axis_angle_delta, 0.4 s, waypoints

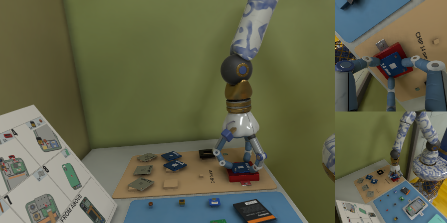R 398 -43 827, -2 -1 -100, 61 -79 -1, 53, tips 0 -35 138, 29 17 137, -30 18 138. Camera 442 579 1126, 22 -95 -21, -97 -20 -11

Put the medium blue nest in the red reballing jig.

position: 0.1 -0.1 0.6; rotation: 0.15 -0.56 -0.81 1.3; gripper: 5.7; thumb: 0.0 -0.2 0.2; index: 0.2 0.1 0.3; middle: -0.2 0.1 0.3
